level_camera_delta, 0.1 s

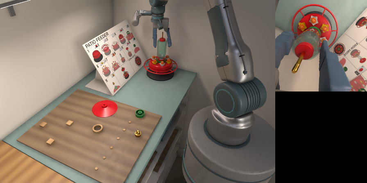R 100 506 1092, 0 100 -1, -99 1 16, 64. Base. Camera 694, -1 61 79, 100 1 0

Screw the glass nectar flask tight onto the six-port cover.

R500499484500444500500 B500500500
